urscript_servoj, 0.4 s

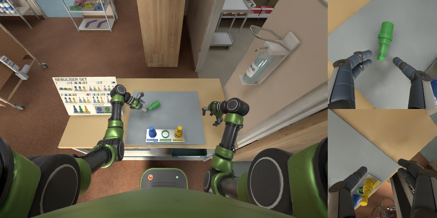R joints 20 -4 118 35 -94 125, 453 -288 993, 0 0 -100, -72 -70 0, 70, tips 0 -44 145, 12 43 147, -12 43 147. L joints 6 17 75 47 -109 33, 587 138 917, 32 -39 -86, -76 -65 1, 47, tips 0 33 145, 12 -31 147, -12 -31 147. Torso joints 742. Base. Head 0 60. Camera 100 0 1731, 50 0 -87, 0 -100 0
servoj([0.3484, -0.0641, 2.0676, 0.6171, -1.6341, 2.1821]) # right
rq_move(114) # right
set_thumb([0.000, -0.044, 0.145]) # right
set_index([0.012, 0.043, 0.147]) # right
set_middle([-0.012, 0.043, 0.147]) # right
servoj([0.1020, 0.2952, 1.3080, 0.8160, -1.9091, 0.5683]) # left
rq_move(160) # left
set_thumb([0.000, 0.033, 0.145]) # left
set_index([0.012, -0.031, 0.147]) # left
set_middle([-0.012, -0.031, 0.147]) # left
set_torso([0.742])
set_base([0.000, 0.000, 0.0000])
set_head([-0.0004, 1.0502])

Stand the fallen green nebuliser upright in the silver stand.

servoj([0.1203, 0.3329, 1.2017, 0.8181, -1.9312, 0.3852]) # left
set_thumb([0.000, 0.032, 0.145]) # left
set_index([0.012, -0.032, 0.147]) # left
set_middle([-0.012, -0.032, 0.146]) # left
set_base([0.000, 0.000, -0.0003])
set_head([-0.0016, 1.0503])
